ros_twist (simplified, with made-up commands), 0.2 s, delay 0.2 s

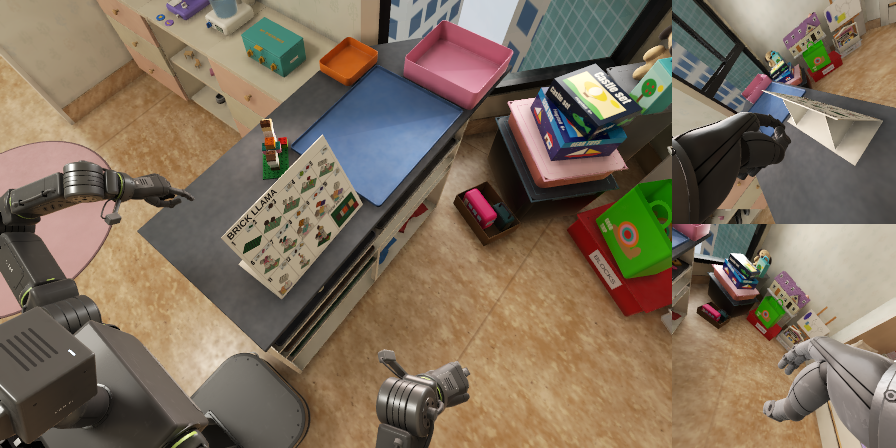R 482 -418 359, 0 1 -100, 89 -45 0, 44, tips 12 11 104, 20 68 105, 5 68 106, -8 34 55, -18 33 50. L 381 298 361, 0 0 -100, -97 26 0, 0, tips 28 -66 79, 24 -92 102, 4 -34 54, -8 -32 49, -18 -31 46. Base. Camera 336 -344 1157, 30 33 -89, 66 -75 -6

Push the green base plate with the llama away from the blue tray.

right_twist: {linear: {x: 0.000, y: 0.000, z: 0.000}, angular: {x: 0.00, y: 0.00, z: 0.00}}
right_gripper: {position: 0.044}
right_thumb: {thumb_x: 0.000, thumb_y: 0.000, thumb_z: 0.000}
right_index: {index_x: 0.000, index_y: 0.000, index_z: 0.000}
right_middle: {middle_x: 0.000, middle_y: 0.000, middle_z: 0.000}
right_ring: {ring_x: 0.000, ring_y: 0.000, ring_z: 0.000}
right_little: {little_x: 0.000, little_y: 0.000, little_z: 0.000}
left_twist: {linear: {x: 0.074, y: 0.034, z: -0.073}, angular: {x: 0.02, y: -0.04, z: 0.09}}
left_gripper: {position: 0.000}
left_thumb: {thumb_x: 0.000, thumb_y: 0.000, thumb_z: 0.000}
left_index: {index_x: 0.000, index_y: 0.000, index_z: 0.000}
left_middle: {middle_x: 0.000, middle_y: 0.000, middle_z: 0.000}
left_ring: {ring_x: 0.000, ring_y: 0.000, ring_z: 0.000}
left_little: {little_x: 0.000, little_y: 0.000, little_z: 0.000}
cmd_vel: {linear: {x: 0.000, y: 0.000}, angular: {z: 0.00}}
